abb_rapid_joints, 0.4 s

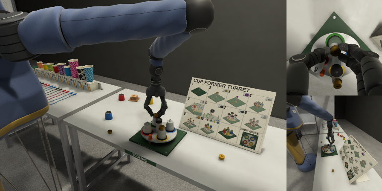R joints 103 54 -127 111 -63 -2 -164, 664 -389 125, -1 0 -100, 62 -78 0, 19, tips 0 -21 177, 15 21 179, -15 21 178. Torso joints 839. Base. Camera -248 -944 710, 75 53 -40, 57 -82 -2
MoveAbsJ [103.3,54.2,-127.2,111.5,-63.2,-2.2,-164.2], vmax, fine, tool0;
g_MoveTo 19.5;
Set_thumb [0.0,-21.0,177.3];
Set_index [15.2,20.8,178.8];
Set_middle [-15.2,21.0,178.3];
Set_torso [839.0];
Set_base [0.0,0.0,0.0];

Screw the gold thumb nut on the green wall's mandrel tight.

MoveAbsJ [100.8,54.8,-124.1,110.9,-64.7,-3.0,-135.0], vmax, fine, tool0;
g_MoveTo 2.9;
Set_thumb [0.0,-11.3,173.5];
Set_index [15.2,12.7,175.6];
Set_middle [-15.2,14.0,175.6];
Set_torso [843.3];
